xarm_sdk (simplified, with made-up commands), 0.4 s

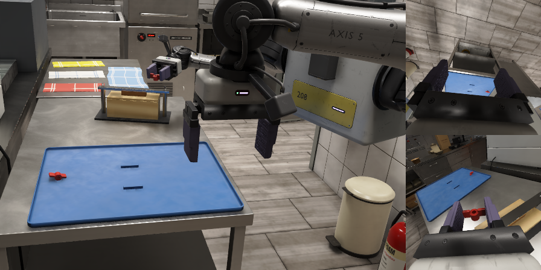R 242 -619 1029, 86 49 -17, 49 -87 -1, 43. L 592 270 1179, 1 -2 -100, 95 -31 1, 94. Base. Camera 922 684 1415, -52 -76 -39, -84 55 6
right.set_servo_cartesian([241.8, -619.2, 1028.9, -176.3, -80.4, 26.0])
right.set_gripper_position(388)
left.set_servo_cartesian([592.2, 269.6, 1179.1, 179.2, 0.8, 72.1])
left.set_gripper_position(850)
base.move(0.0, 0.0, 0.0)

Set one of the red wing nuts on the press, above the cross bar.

right.set_servo_cartesian([201.0, -625.0, 1017.2, -176.1, -89.0, 37.0])
right.set_gripper_position(298)
left.set_servo_cartesian([592.1, 269.4, 1178.8, 179.2, 0.8, 72.1])
base.move(0.0, -0.1, 0.0)
